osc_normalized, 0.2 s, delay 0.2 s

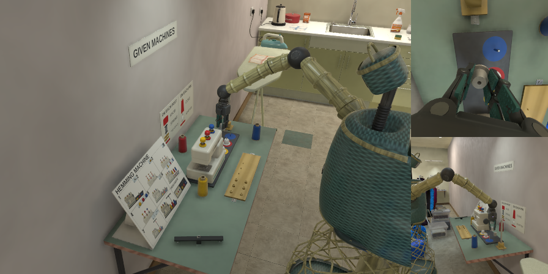R 893 -383 864, 1 0 -100, -99 15 -1, 30. Base. Camera 96 1275 1933, 41 -74 -54, -87 -49 2

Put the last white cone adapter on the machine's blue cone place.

[-0.070, -0.096, -0.039, 0.002, 0.003, -0.206, 1.00, 0.000, 0.000, 0.000]
